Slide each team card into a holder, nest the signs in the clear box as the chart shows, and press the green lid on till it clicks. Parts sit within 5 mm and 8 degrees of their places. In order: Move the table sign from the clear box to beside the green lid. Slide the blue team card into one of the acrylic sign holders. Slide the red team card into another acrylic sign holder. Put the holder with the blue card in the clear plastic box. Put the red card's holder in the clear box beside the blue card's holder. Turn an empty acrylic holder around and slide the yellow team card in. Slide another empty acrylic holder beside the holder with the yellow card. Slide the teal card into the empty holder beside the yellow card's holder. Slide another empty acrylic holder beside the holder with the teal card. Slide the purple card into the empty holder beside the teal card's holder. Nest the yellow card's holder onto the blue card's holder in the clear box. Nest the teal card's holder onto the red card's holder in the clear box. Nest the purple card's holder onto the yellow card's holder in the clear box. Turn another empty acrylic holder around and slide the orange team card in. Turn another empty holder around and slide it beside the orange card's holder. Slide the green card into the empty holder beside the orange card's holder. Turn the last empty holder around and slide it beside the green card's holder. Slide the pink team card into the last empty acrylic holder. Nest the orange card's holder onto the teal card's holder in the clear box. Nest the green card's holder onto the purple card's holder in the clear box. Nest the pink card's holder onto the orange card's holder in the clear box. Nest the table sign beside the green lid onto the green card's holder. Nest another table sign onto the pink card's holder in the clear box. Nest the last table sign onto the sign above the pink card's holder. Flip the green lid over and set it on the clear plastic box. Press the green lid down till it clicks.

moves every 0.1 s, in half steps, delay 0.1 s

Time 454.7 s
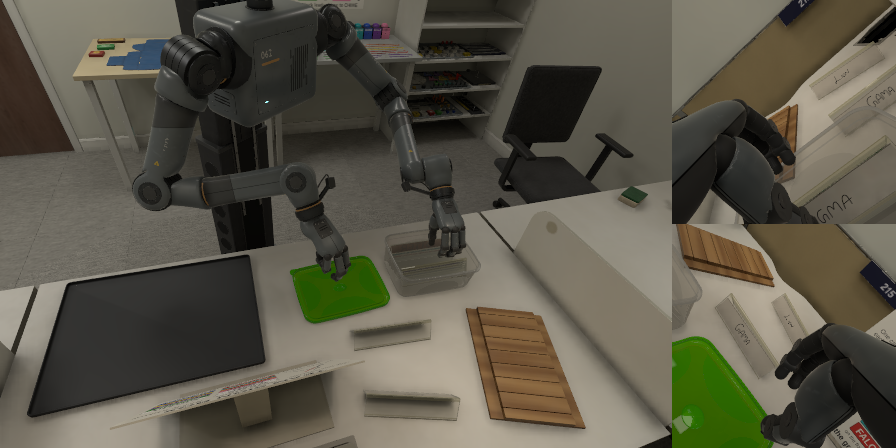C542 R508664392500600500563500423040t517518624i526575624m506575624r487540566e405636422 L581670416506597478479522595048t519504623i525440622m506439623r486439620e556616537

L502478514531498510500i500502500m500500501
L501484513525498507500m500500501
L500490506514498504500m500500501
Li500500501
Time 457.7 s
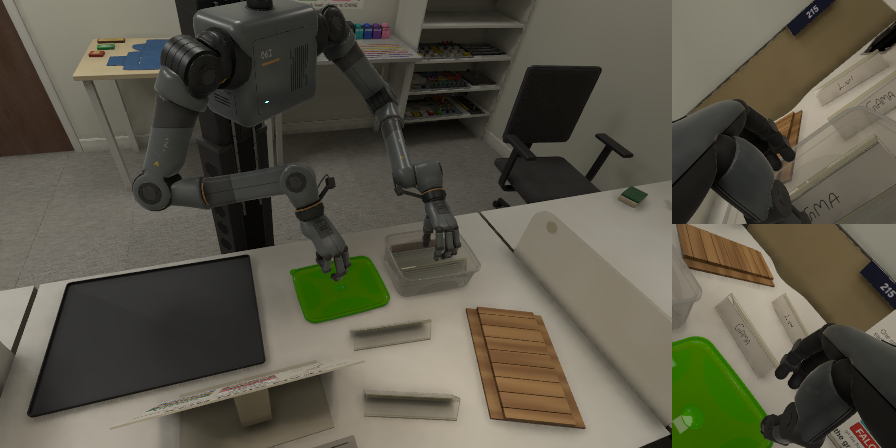C542 R508664392500600500563500423040t517518624i526575624m506575624r487540566e405636422 L579676417509592461479540589063t517513622i525433625m506433624r486433621e545626542

L502532496
R500500500 L502528493t500501500
L502520490
L502516490t501503499
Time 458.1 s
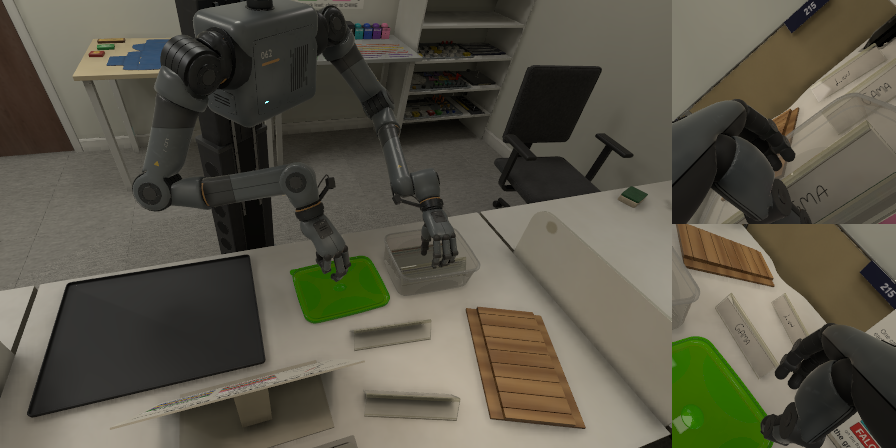C542 R508664392500600500563500422040t517518624i526575624m506575624r487540566e405636422 L579681415509592461479540589062t517511622i525433625m506433624r486433621e544628539

L503516492t501504498
L502514490
L502512490t501500500
L503506492t500498501
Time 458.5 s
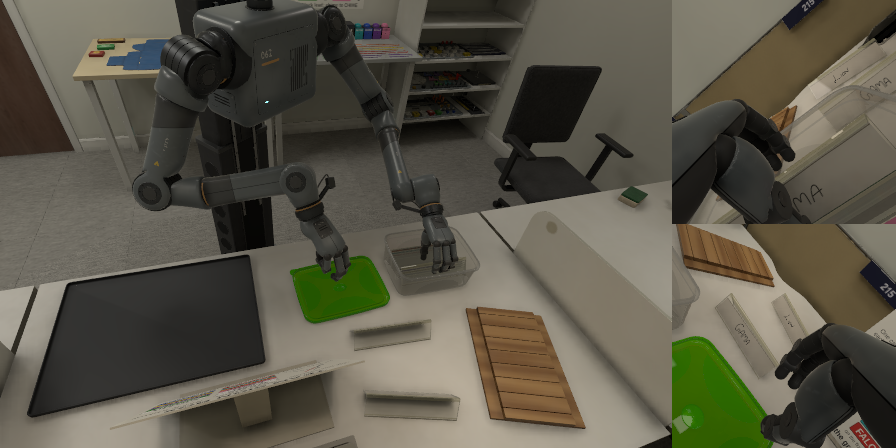C542 R508664392500600500563500423040t517518624i526575624m506575624r487540566e405636422 L580684413509592461479540589064t518514621i525433625m506433624r486433621e544628535

L502480493t499497501
L500450497t499497501
L501432507504500502500t499499500
L499430517510500502500e540462526
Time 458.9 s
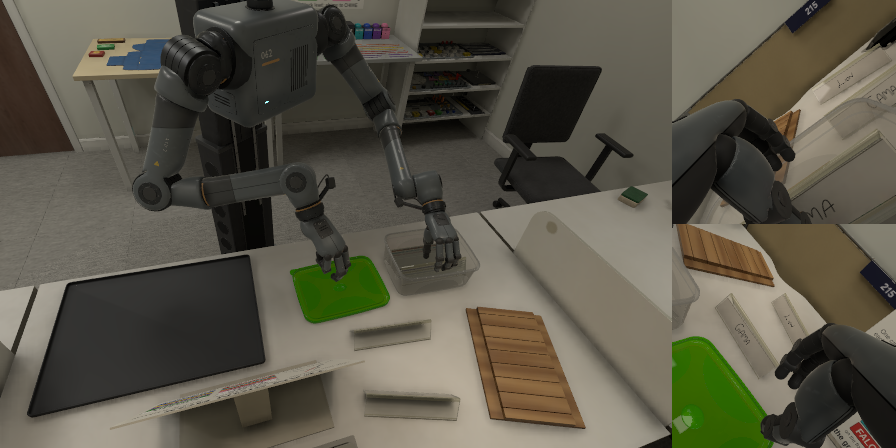C542 R508664392500600500563500423040t517518624i526575624m506575624r487540566e405636422 L580676413509592462479539590061t517511622i525433625m506433624r486433621e546625537

L500448527521500505500t500501500
L501470534531500507500
L501480540535500509500t500501500
L501484540536500511500t500501500
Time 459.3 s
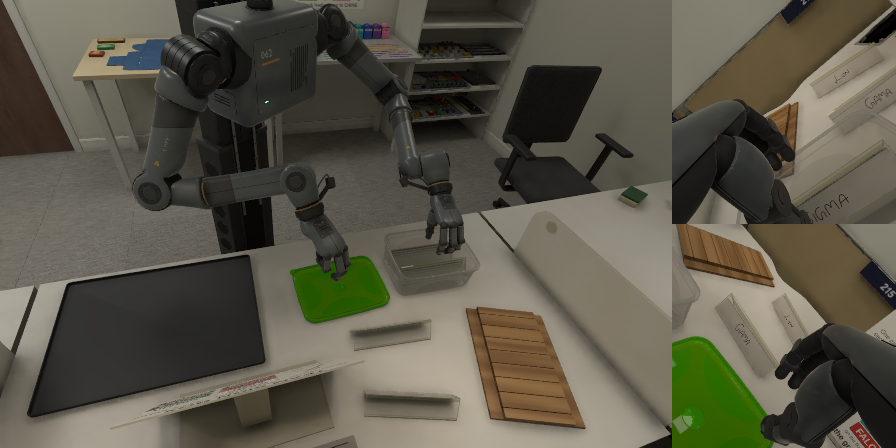C542 R508664392500600500563500423040t517518624i526575624m506575624r487540566e405636422 L580668420505598481477520595062t517512622i525433625m506433624r486433621e556614541

L501486537532500509500
L501488531527500506500
L499494520517500504500
hold
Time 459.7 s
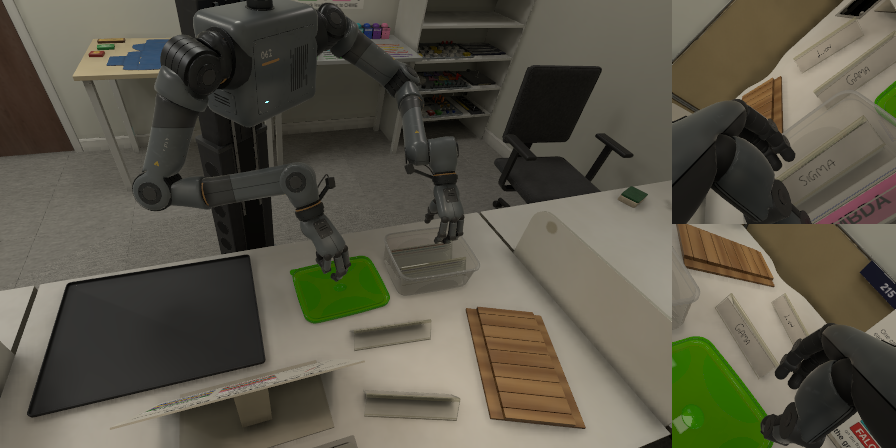C542 R508664392500600500563500423040t517518624i526575624m506575624r487540566e405636422 L580666428500600499477501597063t517512622i525433625m506433624r486433621e561607541

hold
hold
hold
B501500500
B509500493
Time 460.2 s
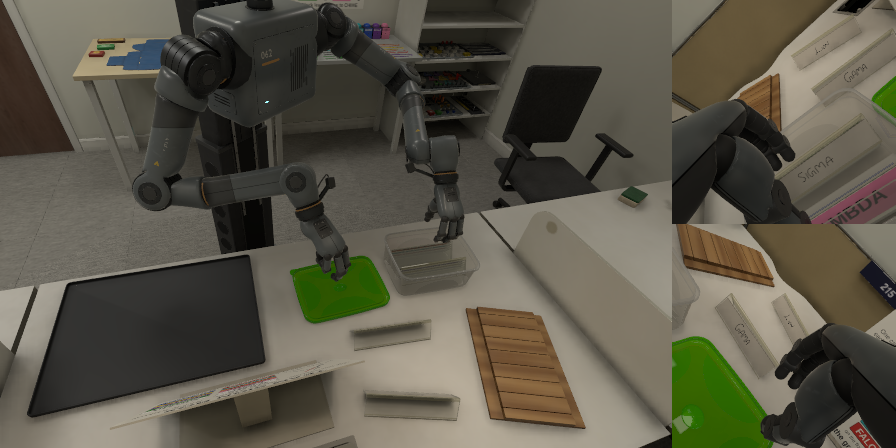C542 R508664392500600500563500423040t517518624i526575624m506575624r487540566e405636422 L580666428500600500477500597063t517513622i525433625m506433624r486433621e561607540

B523500482
B538499469
L507508490 B549498460
R506506492 L506508489 B554498457
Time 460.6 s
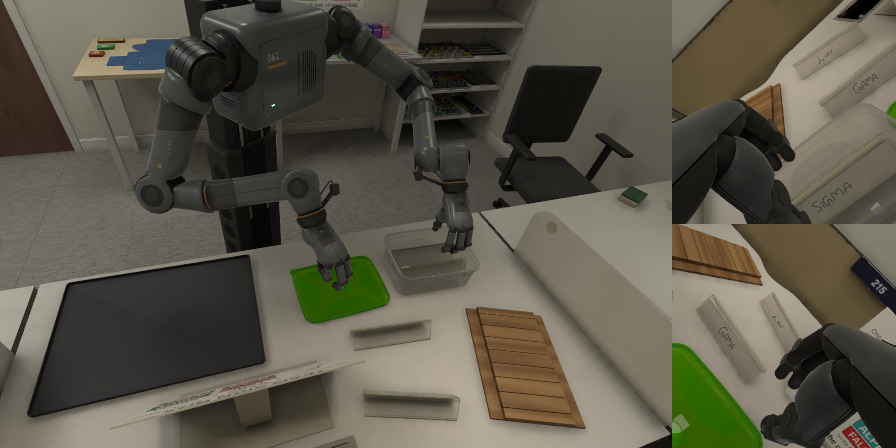C542 R510663379500600500557500418040t517518624i526575624m506575624r487540566e410636417 L585666409500600500485500599063t517513622i525433625m506433624r486433621e575607522

B553498460
B544499466
B531499476
B515500489
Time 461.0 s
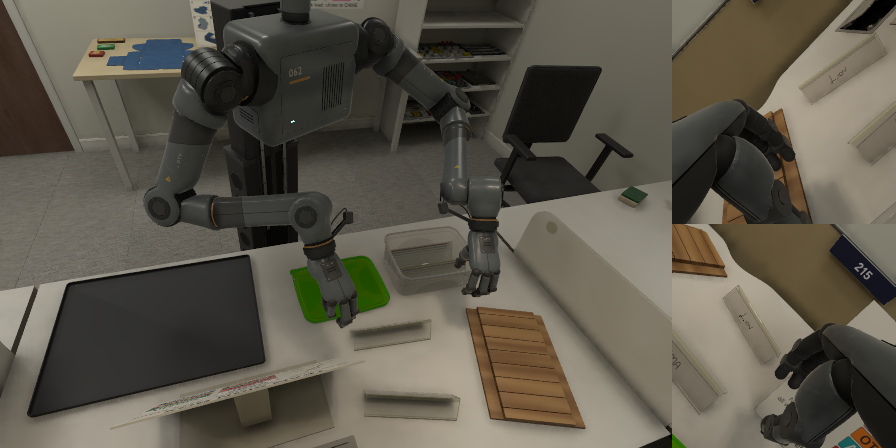C542 R512664360500600501548501412040t517518624i526575624m506575624r487540566e416636409 L590667382500600500495500600063t517513622i525433625m506433624r486433621e591607497

R497496508 L495494509
hold
L499496504
R501500498
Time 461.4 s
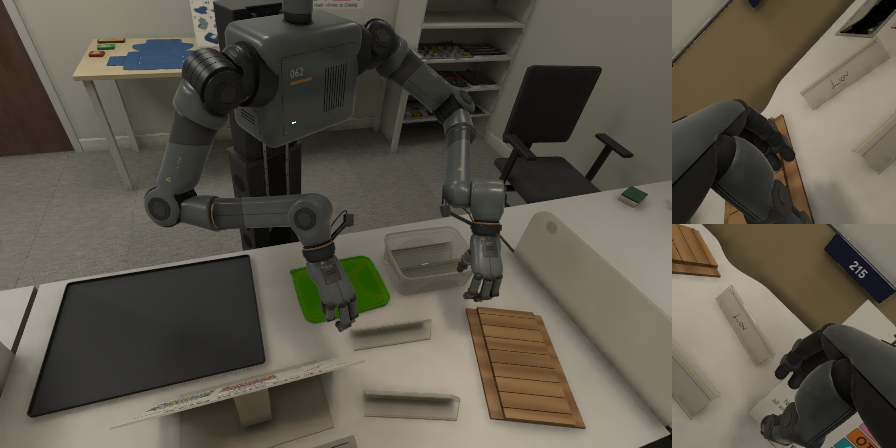C542 R512663361500600500548500412040t517518624i526575624m506575624r487540566e417636409 L589666382500600500495500600063t517513622i525433625m506433624r486433621e592607496

hold
hold
hold
hold
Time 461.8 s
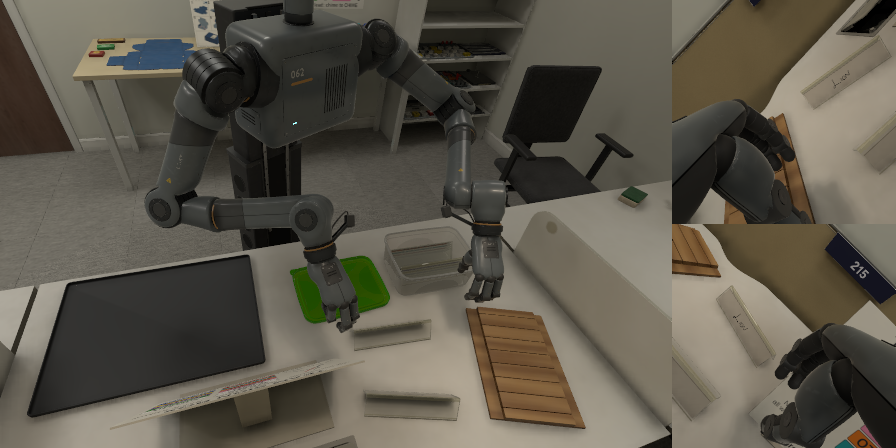C542 R512664360500600500548500412040t517518624i526575624m506575624r487540566e417636408 L590666382500600500495500600063t517512622i525433625m506433624r486433621e592607496

hold
R531504499500506500500t500499500i500502500m500502500 L517508481500496500500t500493502i501492500m500492500r499492500
R564510499498514499500t500498500 L536516460502492501500t500487502
R586514496496518499500 L548524444502490501500t500484501
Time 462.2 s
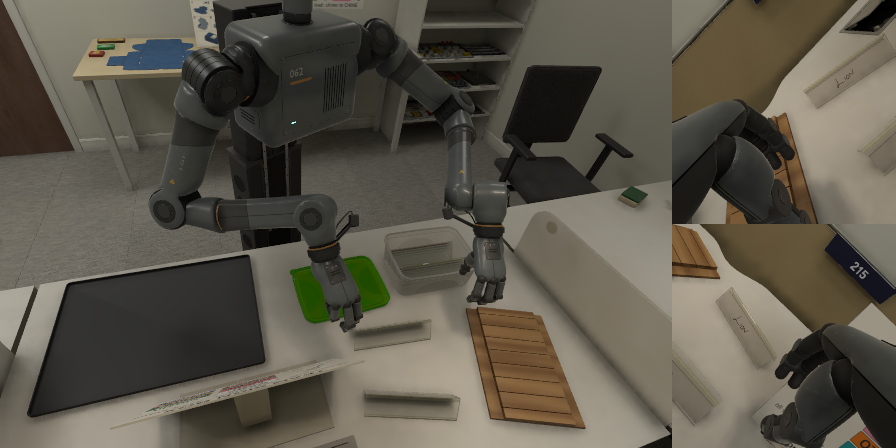C542 R519665360501600500543499410042t517518624i526576624m506576624r487540566e424639407 L593667378500600500493500600062t517506624i526427625m506427624r485427621e591608491

R593516491496520499500t500499500 L553526437502488501500t500488500
R591518479496524499500 L554526436503486500500t500490500
R585520464496524499500 L553524437501486498500t500489500
R575524449496524499500e589492472 L548522444501488498500t500488500
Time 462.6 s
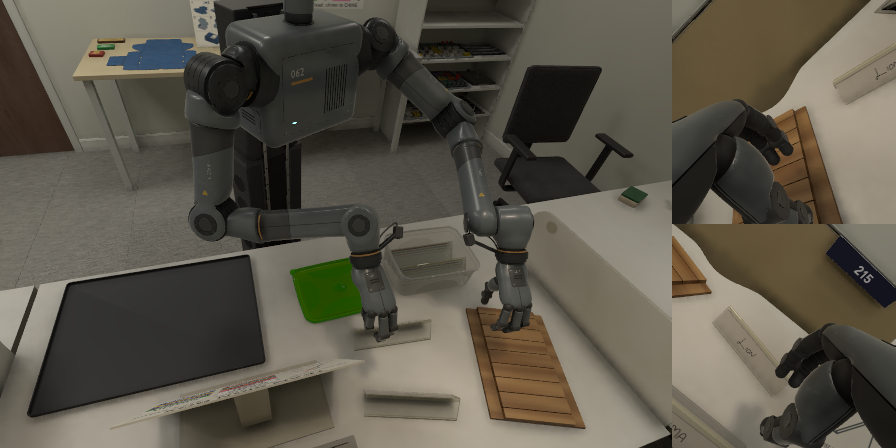C542 R538669355500600496527496404044t517517624i526577624m506577624r487540566e446641404 L605673364499600502483497599049t517490624i526425625m506425624r485425621e586607474

R563528435497524498500e579484470 L538518456501492498500t500498500i500502500m500501500
R554530423497522498500e572480469 L522510474t500496499i500504499m500502499
R544528420494520498500 L506502492498498499500t500499500i500500499m500499500
R535524428494518498500e554472469 Lt500494499i500501500m500501500
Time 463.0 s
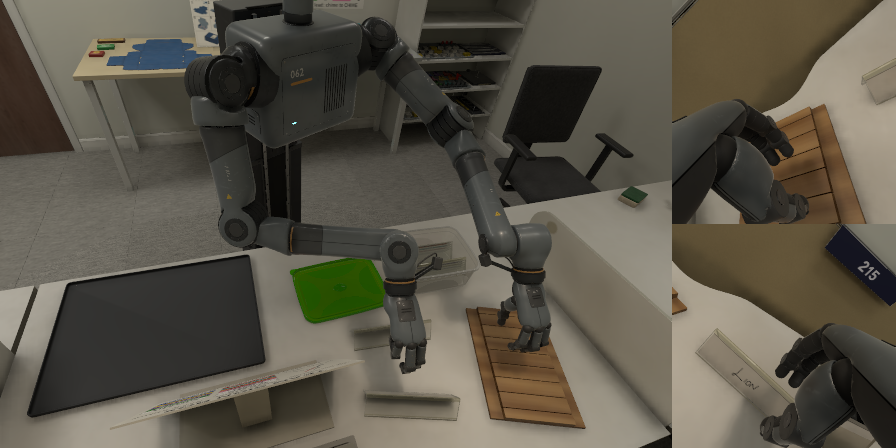C542 R550675339500600493511494401044t517517624i526577624m506577624r487540566e463637397 L610676358499600503480497598040t517484623i526428624m506426624r485425621e581605464

R528520443497516498500e539468462 Lt500497500i500497501m500499501
R514512465e520478470
Lm500499500
R497500498
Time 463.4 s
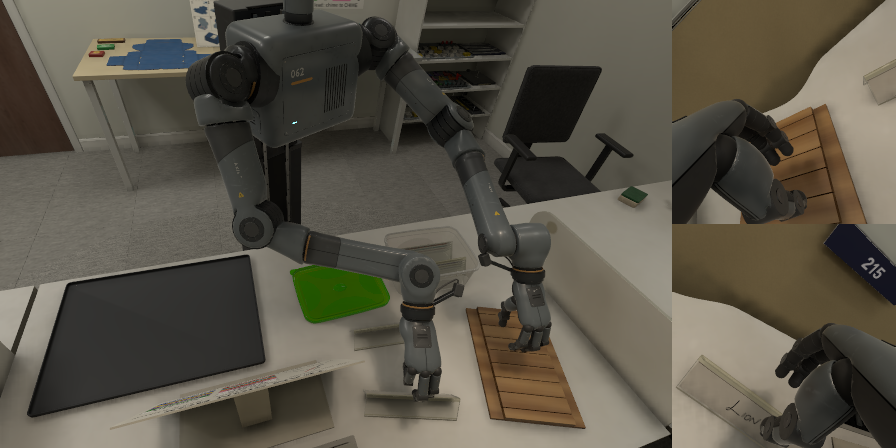C542 R554678331500600492503492400044t517517624i526577624m506577624r487540566e468632392 L610676358499600503479497598039t517481623i526425625m506425625r485425621e581605465

hold
R498502499
R500522490
R502542481
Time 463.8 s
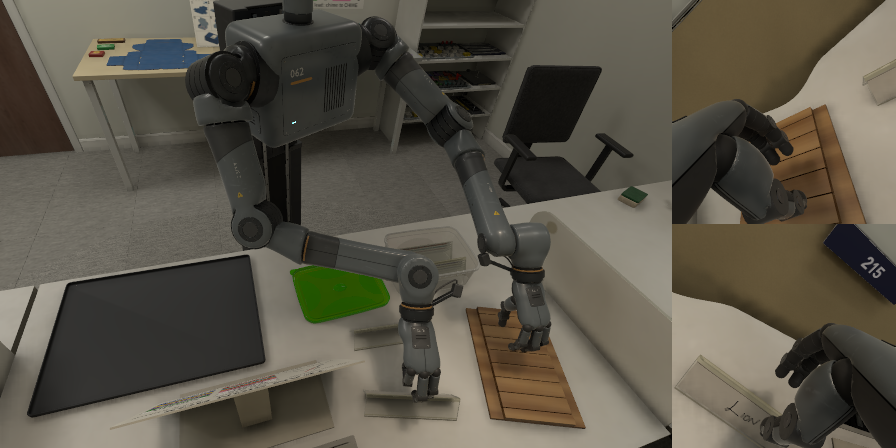C542 R554680330500600492503492400044t517517624i526577624m506577624r487540566e468632392 L610676358499600503480497598039t517481623i526425625m506425624r485425621e581605465

R501550483
R499548489
R499544494
R501536498
